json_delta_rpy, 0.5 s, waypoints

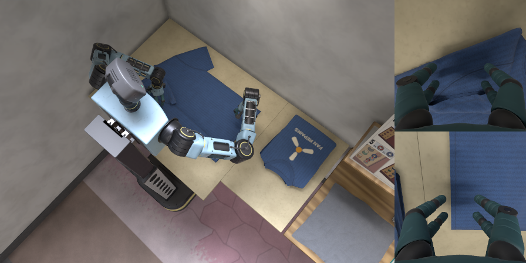R 449 -279 94, -17 0 -99, 0 100 0, 49, tips 18 -33 132, 19 33 131, -19 32 131, -19 -32 131. L 246 206 48, -25 11 -96, 41 91 0, 83, tips 19 50 131, 19 -49 131, -19 -49 131, -19 50 131. Base. Camera -104 -611 1700, 19 28 -94, 64 -76 -9

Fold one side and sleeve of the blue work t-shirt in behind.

{"right": {"position": {"x": 38.8, "y": -1.4, "z": -0.6}, "rotation": {"roll": 0.1, "pitch": -6.5, "yaw": 0.0}, "grip": 0.45, "index": {"index_x": 0.0, "index_y": 0.0, "index_z": 0.1}, "middle": {"middle_x": 0.0, "middle_y": 0.4, "middle_z": 0.0}, "ring": {"ring_x": 0.0, "ring_y": -0.4, "ring_z": 0.0}}, "left": {"position": {"x": 4.3, "y": -3.7, "z": -22.8}, "rotation": {"roll": -0.5, "pitch": -0.6, "yaw": -0.8}, "thumb": {"thumb_x": 0.0, "thumb_y": 0.2, "thumb_z": 0.0}, "index": {"index_x": 0.0, "index_y": -0.4, "index_z": 0.0}, "middle": {"middle_x": 0.0, "middle_y": -0.4, "middle_z": -0.1}, "ring": {"ring_x": 0.0, "ring_y": -0.3, "ring_z": -0.1}}, "base": {"forward": 0.1, "left": 0.0, "turn_left": 0.0}}
